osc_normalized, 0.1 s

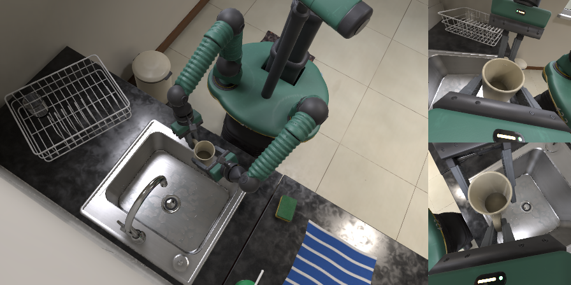R 451 -129 161, 11 33 -94, 95 -30 0, 14. L 469 -74 167, -21 -79 -57, -97 25 0, 77. Base. Camera 887 125 1351, -37 -15 -92, -52 85 8

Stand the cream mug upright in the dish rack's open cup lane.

[0.000, 0.000, 0.000, 0.000, 0.000, 0.000, 0.99, 0.000, 0.000, 0.000, 0.000, 0.000, 0.000, -0.22, 0.000, 0.000, 0.000]
